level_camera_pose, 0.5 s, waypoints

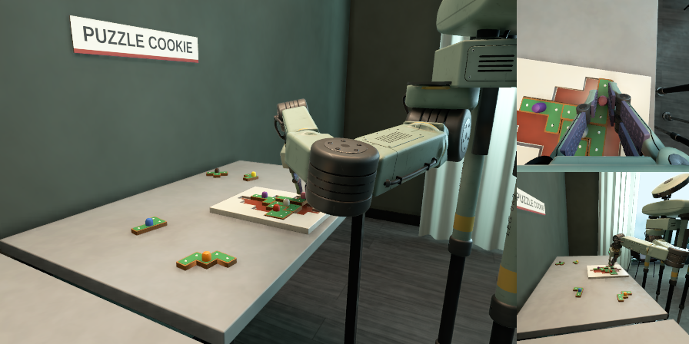R 128 283 958, 19 87 45, 92 0 -39, 17. Base. Camera 336, 0 24 97, 100 0 0
R532571489519587545592500461017 B500500500

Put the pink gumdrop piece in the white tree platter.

R532573489519587545592500460014
